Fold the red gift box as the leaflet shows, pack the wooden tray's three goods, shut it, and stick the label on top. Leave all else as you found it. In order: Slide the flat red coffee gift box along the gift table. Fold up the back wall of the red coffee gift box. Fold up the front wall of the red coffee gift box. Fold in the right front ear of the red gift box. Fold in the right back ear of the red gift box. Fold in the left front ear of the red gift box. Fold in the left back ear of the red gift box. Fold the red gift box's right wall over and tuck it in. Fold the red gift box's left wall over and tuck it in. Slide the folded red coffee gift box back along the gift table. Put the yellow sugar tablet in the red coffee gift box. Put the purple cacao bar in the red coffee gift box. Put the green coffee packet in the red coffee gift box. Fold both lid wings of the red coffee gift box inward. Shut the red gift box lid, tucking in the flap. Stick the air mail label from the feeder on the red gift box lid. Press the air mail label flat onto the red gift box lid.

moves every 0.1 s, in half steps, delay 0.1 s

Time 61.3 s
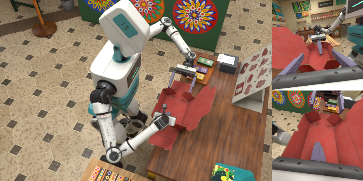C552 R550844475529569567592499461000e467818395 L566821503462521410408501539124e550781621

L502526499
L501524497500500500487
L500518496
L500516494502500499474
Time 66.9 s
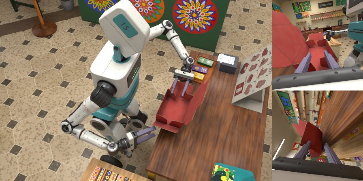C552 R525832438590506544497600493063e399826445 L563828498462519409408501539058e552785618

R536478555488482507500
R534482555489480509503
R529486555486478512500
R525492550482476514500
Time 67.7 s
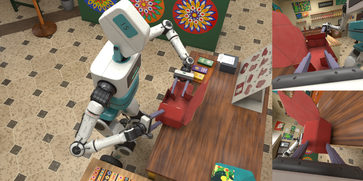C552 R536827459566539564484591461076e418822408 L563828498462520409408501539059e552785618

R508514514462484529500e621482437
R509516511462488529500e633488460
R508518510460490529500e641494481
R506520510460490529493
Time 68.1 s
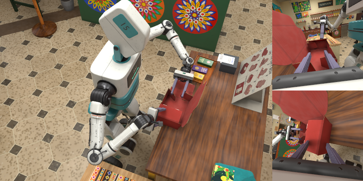C552 R538830462547569554472570435077e444818394 L563828498462520410408501539059e552785618

R506524508460490529500
R502528506461492531500
R500534500459494532493e618466518
R498542494459494532493e603450514
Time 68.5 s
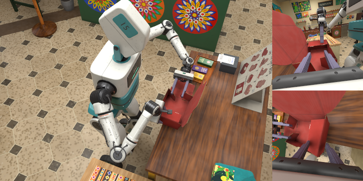C552 R538833463527590533464541416067e474815395 L563828498462520410408501539058e552785618

R495554487457496533500e591446516
R492564480455500534493e578454522
R492566475459502528500e557470524
R506504498506500498500e488510496 L506504498501500502500
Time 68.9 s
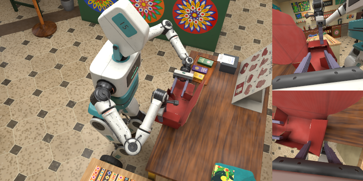C552 R538833463511599512463516409060e494801397 L562828499462520410408503539059e552785618

L505504496
R504514498499500498504
hold
hold
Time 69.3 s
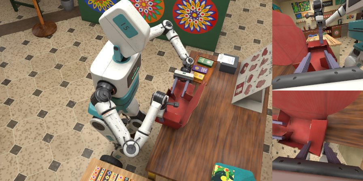C552 R539832462514597519463523410058e492802395 L563828498462520410408502539059e552785618

hold
R499508503
hold
R498508505507502495500e482500488 L502506499
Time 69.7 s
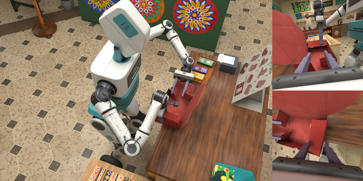C552 R539833462514598517463521410062e492802396 L563828498462520410408502539059e552785618

R498506510515504485504e455498471 L500508500
R498506512520506481500e439504469 L500512500
R498504512521506483504 L501514502
R498502512521506483500 L499514503503500503500
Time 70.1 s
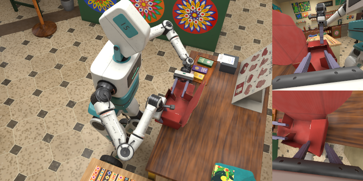C552 R539833463525593527462535414070e484802391 L563828498462519409408502539058e552785618

R500500511521508483500 L497514503505500507500
R500500506514504488500 L496514506506500508500
L494516507506500508497
R502502504502500499500 L494516507508500508500
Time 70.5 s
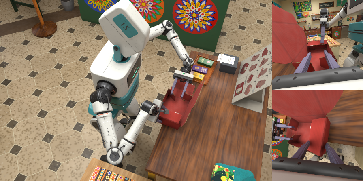C552 R538833464536586536463549421070e471804387 L562829498462519410408497538058e552785618

L492516508508502510500
hold
hold
hold
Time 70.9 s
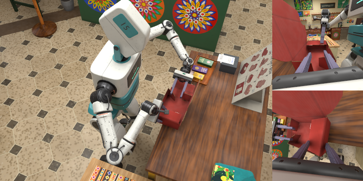C552 R538833465536586536463549421070e470805387 L561829498461519410408491538055e552785618

L499514507503500501500
L497514508503500503500
L495516509505502502500
L495516509505502502500
R503502501498500501497 L495516509503502503500
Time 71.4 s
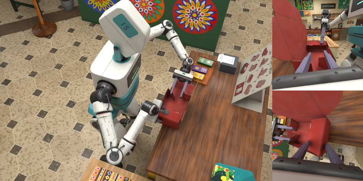C552 R538833465536586537463549421070e470805387 L561829499460519410408489538055e552785618

R503506501493498505500
R503512501491498510500
R503514501490498513495
R501514502489498511500
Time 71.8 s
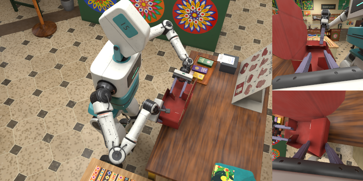C552 R538834465532589533462545419068e474805388 L560829499460519410409487538055e552785618

R502516504489498511500
R501516502488498512492
R500514500488498512500
R501514497486500512493 L502516504
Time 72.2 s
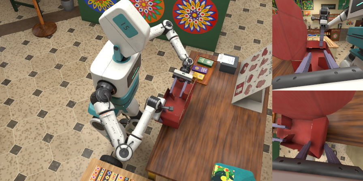C552 R538837465524594526460533415058e483804392 L560829499460519411409487538055e552785618

R498516496486500512500e537488515
R498516496486498512497e534478510
R500514494487498510500e529476507
R500508496492500506500e517486504
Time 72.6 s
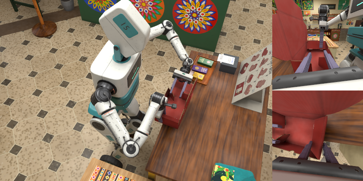C552 R538840464514598515458520411048e491801395 L560829499460519411409487539055e552785618

hold
hold
R498504494492500508493e517482504
R495506489484500513500e534464508
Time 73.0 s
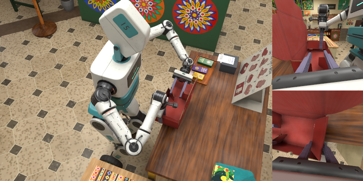C552 R538841464512599512458516411048e494799395 L560829499460519411409487539055e552785618

R497504488481500512493e534464510
R497502486484500509500e525474507
R495498487491500504493e510476498
R495498487e498478490
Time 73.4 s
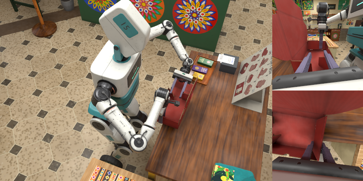C552 R537841461504600500457502410034e500792397 L560829499460519411409487539055e552785618

R496496491500500500493e493482488
R496494491e493484488
R498494490498500501493e499480492 L500514506
R499494492e503480497
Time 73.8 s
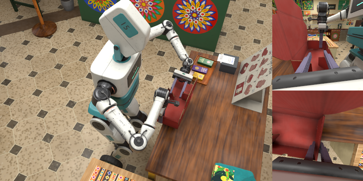C552 R536841460504600500457501410022e500788395 L560829499460519410409486538054e552785618

R500494494498500501493e501486497
R498494494
R499496498500500500495
hold
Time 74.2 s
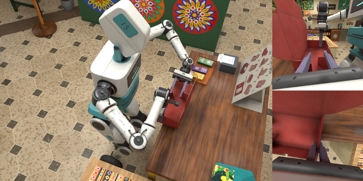C552 R536840460503600499457501410012e500785395 L560829499460519411409486538055e552785618

L500516504503500497500
R501498497500498500496
hold
hold
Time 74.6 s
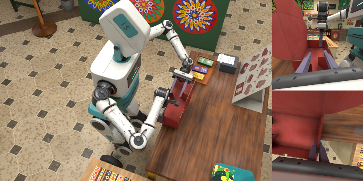C552 R536840459503600498456500410009e500785395 L560829499460519410409486538055e552785618

R500496500502498499497
hold
hold
R503498501
